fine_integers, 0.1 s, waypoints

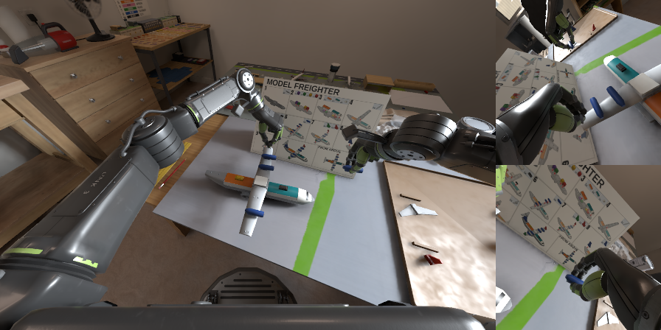R 423 -320 149, -1 0 -100, 95 -31 -1, 11, tips 15 34 124, 24 59 126, 6 60 125, -10 42 56, -22 41 51. L 555 -79 126, 0 0 -100, 25 97 0, 0, tips 15 -42 123, 24 -51 125, 6 -50 125, -10 -42 60, -21 -41 54. Base. Head 0 49. Camera 100 -4 533, 65 0 -76, 0 -100 0
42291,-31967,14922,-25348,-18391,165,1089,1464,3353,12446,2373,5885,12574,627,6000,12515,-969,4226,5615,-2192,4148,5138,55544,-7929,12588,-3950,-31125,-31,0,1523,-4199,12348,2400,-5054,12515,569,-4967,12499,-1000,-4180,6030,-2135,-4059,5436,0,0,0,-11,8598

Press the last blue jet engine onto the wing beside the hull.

40927,-25631,14849,-25514,-18324,129,0,1590,4652,11968,2286,5128,12372,568,5396,12289,-976,4242,5587,-2130,4062,5221,55780,-7832,11468,-3988,-31178,98,0,1503,-4522,12232,2337,-4819,12416,544,-4879,12398,-1007,-4175,6044,-2088,-4066,5434,1,1,-5,-84,8596
